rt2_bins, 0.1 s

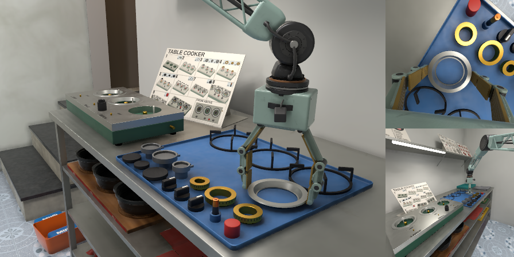R 798 -676 27, 0 1 -100, -45 89 1, 140. Base. Camera 191 -1209 427, 54 79 -30, 83 -56 0

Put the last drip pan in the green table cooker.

0 128 132 135 128 128 128 66 128 128 128
